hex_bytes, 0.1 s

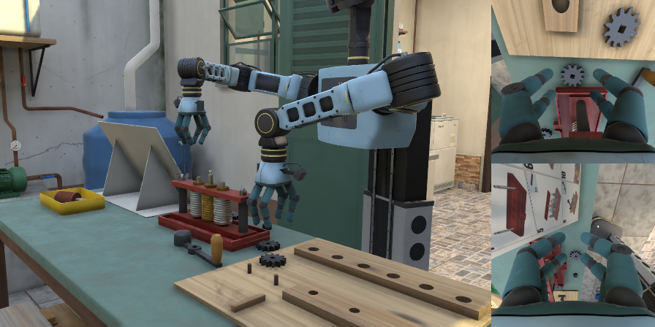R -166 143 1419, 0 100 0, 73 0 68, 20, tips 19 -18 131, 19 18 131, -19 18 131, -19 -18 131. L 65 284 1023, 0 100 0, -74 0 -68, 55, tips 19 36 131, 19 -36 131, -19 -35 131, -19 36 131. Base. Camera 363, 0 15 99, 100 0 0

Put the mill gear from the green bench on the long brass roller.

8047FE804800800800D048008008008008008008008008008008008007C77FC86B8098017F07E9800800800800800800800800800800800800800800800
